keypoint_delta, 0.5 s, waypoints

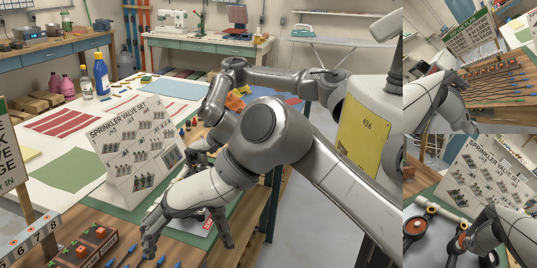R -14 632 932, 0 100 1, -85 0 53, 0, tips 17 39 134, 17 62 135, 7 48 68, -11 46 60. L -15 389 381, 0 100 0, 100 0 4, 104, tips 9 10 133, 25 -112 135, 7 -113 135, -11 -113 131. Base. Camera 1567, 0 46 89, 100 -1 0

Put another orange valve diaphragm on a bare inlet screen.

R501512499498500499498500499t500511496i502489496m500500500r500499501 L501500501499499500499499500 B500500500
